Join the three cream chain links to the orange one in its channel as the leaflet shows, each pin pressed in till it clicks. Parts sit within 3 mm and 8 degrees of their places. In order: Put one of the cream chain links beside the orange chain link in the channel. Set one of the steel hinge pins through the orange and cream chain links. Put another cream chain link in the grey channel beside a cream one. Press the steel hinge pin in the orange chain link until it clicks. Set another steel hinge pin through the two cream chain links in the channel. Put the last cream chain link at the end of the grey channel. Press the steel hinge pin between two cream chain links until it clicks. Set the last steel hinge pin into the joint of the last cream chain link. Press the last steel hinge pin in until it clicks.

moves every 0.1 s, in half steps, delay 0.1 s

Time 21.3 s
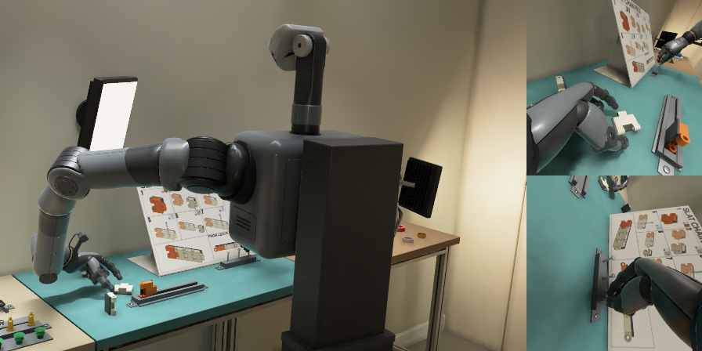C511 R496654733494593537402500483000t517538623i524553624m506556625r487541560e589607664 L404660655571571504505500400035t517489623i527418625m506456575r487460567e403569573

L506516499
L504510500
L503504501
hold
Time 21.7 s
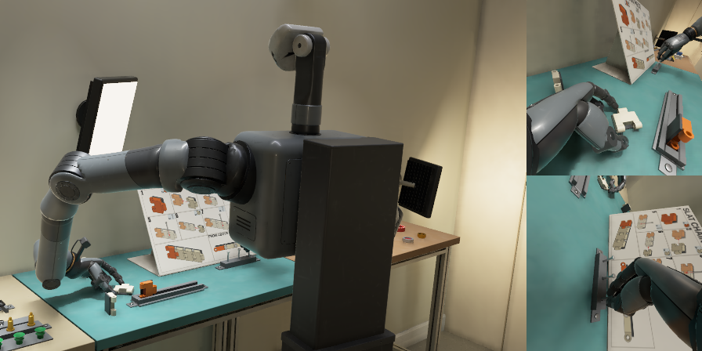C511 R496654733494593537402500483000t517538623i524553624m506556625r487541560e589607664 L406663655571571504505500400036t517489624i527418625m506456575r487460567e403571573

Lt500497500i500503500
Lt500495500i500505500
hold
Lt499496500i499505500
Lt499501500i500501500
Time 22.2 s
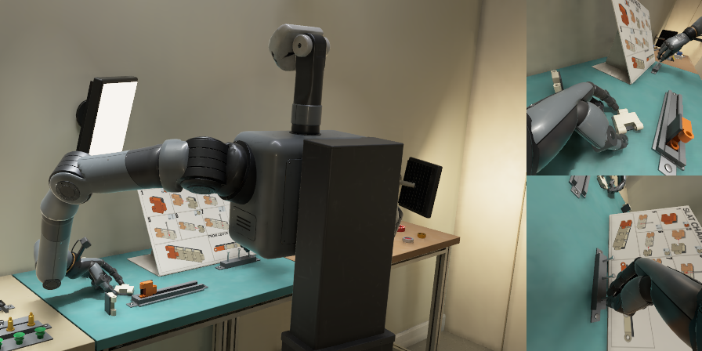C511 R496654733494593537402500483000t517538623i524553624m506556625r487541560e589607664 L406663655571571504505500400030t517486624i526423625m506456575r487460567e403571573

Lt500496500i500506499m500500499r500500499
Lt500490499i499511498m500500497r500500497
Lt500486498i499514497
Lt500487498i499512498m500500497r500500497
